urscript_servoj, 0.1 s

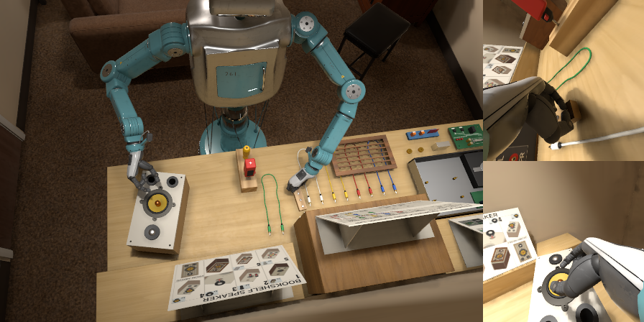R joints -6 57 9 118 37 -47 89, 497 -391 1069, 54 54 -64, 70 -71 0, 20, tips 15 22 124, 16 71 125, 6 43 74. L joints 66 39 -105 72 103 -16 -57, 521 205 817, 24 9 -97, -36 93 0, 0, tips 18 -35 106, 19 -54 107, 6 -44 70. Torso joints 402. Base. Camera 922 -167 2238, -37 9 -92, 15 99 4
servoj([-0.1077, 0.9901, 0.1490, 2.0583, 0.6417, -0.8171, 1.5506]) # right
rq_move(203) # right
set_thumb([0.015, 0.022, 0.124]) # right
set_index([0.016, 0.071, 0.125]) # right
set_middle([0.006, 0.043, 0.074]) # right
servoj([1.1573, 0.6833, -1.8329, 1.2507, 1.7936, -0.2722, -0.9887]) # left
rq_move(255) # left
set_thumb([0.018, -0.035, 0.106]) # left
set_index([0.019, -0.054, 0.107]) # left
set_middle([0.006, -0.044, 0.070]) # left
set_torso([0.402])
set_base([0.000, 0.000, 0.0000])

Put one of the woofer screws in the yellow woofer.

servoj([-0.1055, 0.9902, 0.1471, 2.0575, 0.6415, -0.8176, 1.5506]) # right
rq_move(202) # right
servoj([1.1542, 0.6820, -1.8323, 1.2472, 1.7949, -0.2731, -0.9918]) # left
rq_move(254) # left
set_thumb([0.018, -0.038, 0.105]) # left
set_index([0.020, -0.051, 0.106]) # left
set_middle([0.006, -0.043, 0.068]) # left
set_base([0.000, 0.000, -0.0001])
